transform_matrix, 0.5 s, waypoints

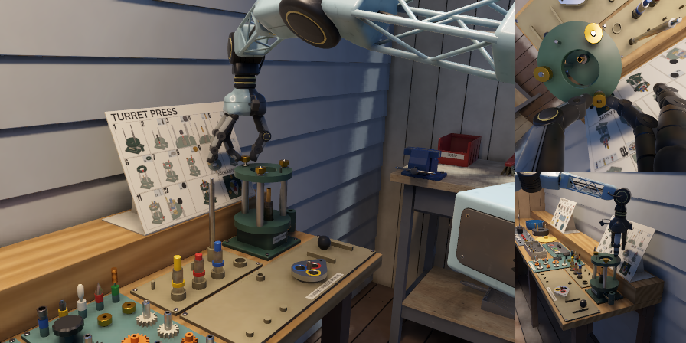R 972 51 244, -3 1 -100, 23 97 0, 22, tips 0 -26 177, 30 99 175, 0 20 178, -30 78 180. Camera -99 604 488, 85 -47 -24, -48 -88 2
matrix: -0.973 0.228 -0.028 0.972 0.227 0.974 0.010 0.051 0.030 0.004 -1.000 0.244; gripper: 0.022; thumb: 0.000 -0.026 0.177; index: 0.030 0.099 0.175; middle: 0.000 0.020 0.178; ring: -0.030 0.078 0.180

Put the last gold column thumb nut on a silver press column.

matrix: -0.792 0.610 -0.022 0.972 0.609 0.793 0.018 0.050 0.028 0.000 -1.000 0.240; gripper: 0.007; thumb: 0.000 -0.021 0.176; middle: 0.000 0.011 0.176; ring: -0.030 0.077 0.180
